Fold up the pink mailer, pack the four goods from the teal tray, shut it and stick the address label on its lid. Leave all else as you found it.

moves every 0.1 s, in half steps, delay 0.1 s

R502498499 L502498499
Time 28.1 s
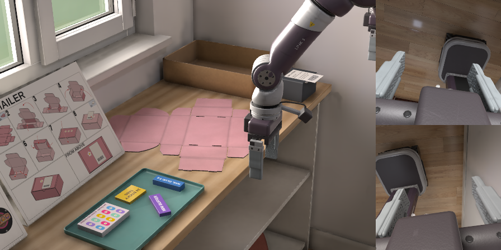C526 R638661704501600500543500591094e658560655 L538678561500600500542500591094e584570555

R502492499 L502492499
R502480499e500482500 L502480499e500482500
R500466498e500464502 L500466498e498466500
R500462498e499458504 L500460500e496460501
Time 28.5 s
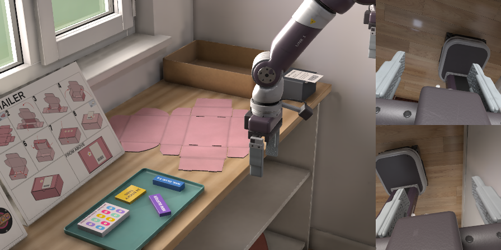C526 R638657704501600500543500590094e658557655 L538674561500600500542500591094e585567555

R502470499e500470502 L502470500e498470501
R502486500
hold
hold
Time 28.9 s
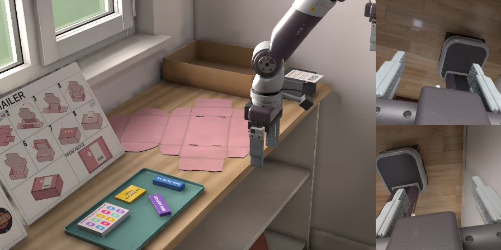C526 R638654704501600500543500590094e658553655 L538671561500600500542500591094e584563555

hold
R495498495 L501496502
R458506479 L502496527
R415516460 L499494553
R392522453 L498494567
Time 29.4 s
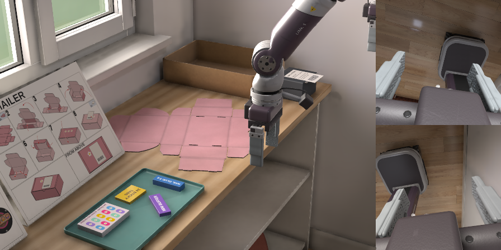C526 R632655701501600500543499590094e655553655 L538670565500600500542500591094e584563558

R389522450 L499494572
R389522448 L501494572
R391520448499500504500 L501494570502502500500
R389520448 L501494570
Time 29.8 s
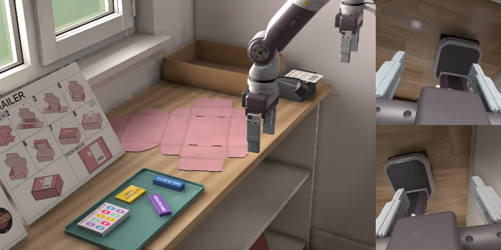C526 R609660691502600501543499590094e643557656 L537669580500600499542501591094e584564565

R389522448 L501494570
R389522448 L499494570
R391522450 L499494570
R389522450 L501494570
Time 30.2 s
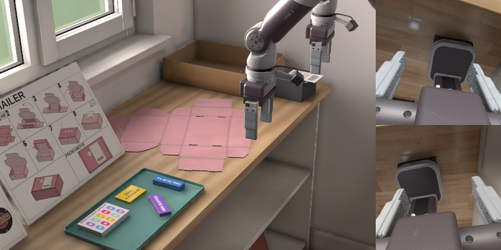C526 R586664681501600501543499590094e629563655 L537668595500600499543501590094e584566572

R399520452 L502494566
R436512468 L500494541
R477504486 L502496515
hold
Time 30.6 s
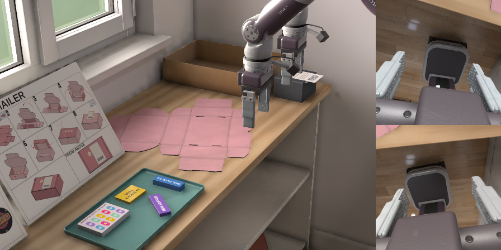C526 R569668674501600501543499590094e619568653 L536668606500600499543501590094e584568577

hold
hold
hold
B503499500
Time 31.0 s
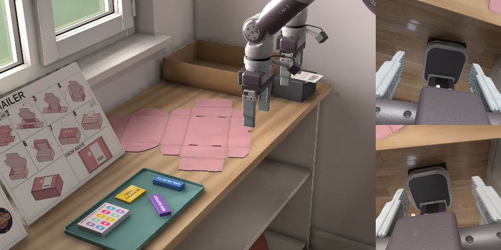C526 R569668673500600500543500590094e619568653 L537668606500600500543500590094e584568577

B512497499
B525493498
B538489498
B548486497
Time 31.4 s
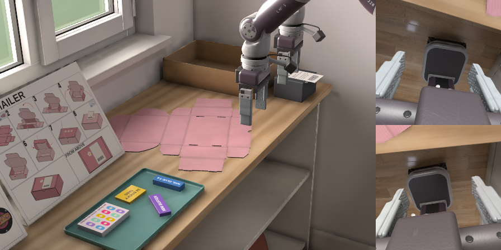C526 R564667678500600501543499590094e612568660 L532667610499600500543500590094e576568583

B556484496
B558484496
B558484497
B555484497
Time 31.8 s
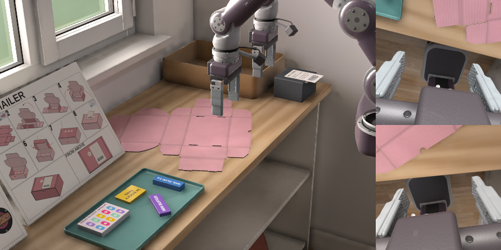C526 R546668696500600500544500590094e595568676 L513668628500600500544500590094e558568600

B550486497
L502498499 B540489497
B528492498
B514496499
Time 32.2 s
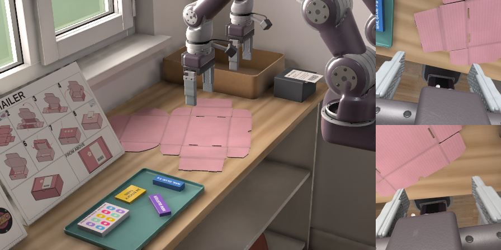C526 R532668710500600500545500589094e582568689 L498668643500600500545500589094e545568613

hold
hold
hold
hold
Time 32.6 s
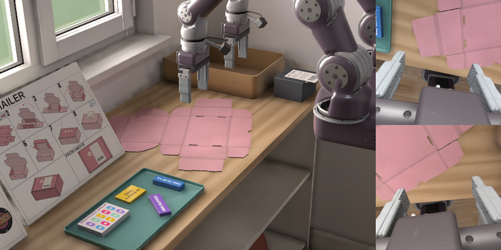C526 R532667710500600501545500589094e581568689 L498667643499600500545500589094e544568614

hold
hold
hold
R510536511497486497490 L538536503501490494490
